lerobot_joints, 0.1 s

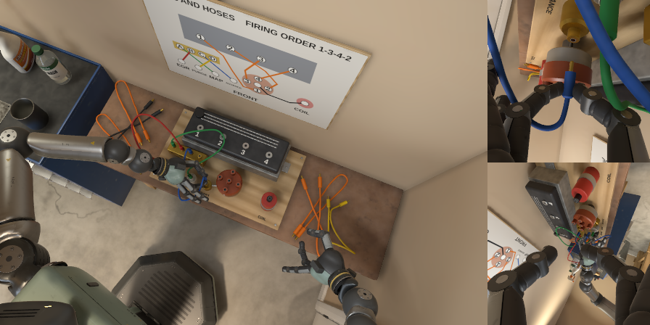R joints 99 74 -78 95 -68 36 -71, 574 -316 314, 32 70 -64, -85 -9 -51, 26, tips 0 -22 145, 23 102 130, 0 21 146, -23 103 129. L joints 80 59 -93 119 -30 -7 -2, 559 75 124, 41 -67 -62, 82 57 -7, 5, tips 0 12 144, 23 -78 145, 0 -11 146, -23 -78 145. Torso joints 701. Base. Camera 404 -226 1309, 23 18 -96, 61 -79 0
{"right_j1.pos": 99.4, "right_j2.pos": 74.3, "right_j3.pos": -78.1, "right_j4.pos": 95.4, "right_j5.pos": -68.4, "right_j6.pos": 36.0, "right_j7.pos": -71.4, "right_grip.pos": 21, "right_thumb_x.pos": 0.0, "right_thumb_y.pos": -22.4, "right_thumb_z.pos": 144.7, "right_index_x.pos": 23.0, "right_index_y.pos": 101.7, "right_index_z.pos": 130.1, "right_middle_x.pos": 0.0, "right_middle_y.pos": 21.4, "right_middle_z.pos": 146.4, "right_ring_x.pos": -23.0, "right_ring_y.pos": 102.6, "right_ring_z.pos": 129.0, "left_j1.pos": 80.2, "left_j2.pos": 58.7, "left_j3.pos": -93.1, "left_j4.pos": 118.7, "left_j5.pos": -30.2, "left_j6.pos": -7.1, "left_j7.pos": -2.5, "left_grip.pos": 4, "left_thumb_x.pos": 0.0, "left_thumb_y.pos": 11.9, "left_thumb_z.pos": 143.8, "left_index_x.pos": 23.0, "left_index_y.pos": -78.1, "left_index_z.pos": 144.7, "left_middle_x.pos": 0.0, "left_middle_y.pos": -10.5, "left_middle_z.pos": 146.5, "left_ring_x.pos": -23.0, "left_ring_y.pos": -78.0, "left_ring_z.pos": 145.2, "t1.pos": 701.4, "forward.pos": 0.0, "left.pos": 0.0, "turn_left.pos": 0.0}

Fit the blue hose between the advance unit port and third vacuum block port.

{"right_j1.pos": 99.4, "right_j2.pos": 74.3, "right_j3.pos": -78.1, "right_j4.pos": 95.4, "right_j5.pos": -68.4, "right_j6.pos": 36.0, "right_j7.pos": -71.4, "right_grip.pos": 21, "right_thumb_x.pos": 0.0, "right_thumb_y.pos": -22.9, "right_thumb_z.pos": 144.9, "right_index_x.pos": 23.0, "right_index_y.pos": 102.7, "right_index_z.pos": 128.9, "right_middle_x.pos": 0.0, "right_middle_y.pos": 22.1, "right_middle_z.pos": 146.3, "right_ring_x.pos": -23.0, "right_ring_y.pos": 102.6, "right_ring_z.pos": 128.9, "left_j1.pos": 78.4, "left_j2.pos": 58.8, "left_j3.pos": -93.7, "left_j4.pos": 118.8, "left_j5.pos": -28.5, "left_j6.pos": -8.5, "left_j7.pos": -4.6, "left_grip.pos": 0, "left_thumb_x.pos": 0.0, "left_thumb_y.pos": -27.0, "left_thumb_z.pos": 114.6, "left_index_x.pos": 23.0, "left_index_y.pos": -78.7, "left_index_z.pos": 144.8, "left_middle_x.pos": 0.0, "left_middle_y.pos": 43.5, "left_middle_z.pos": 94.0, "left_ring_x.pos": -23.0, "left_ring_y.pos": -77.9, "left_ring_z.pos": 145.3, "t1.pos": 701.3, "forward.pos": 0.0, "left.pos": -0.1, "turn_left.pos": 0.0}
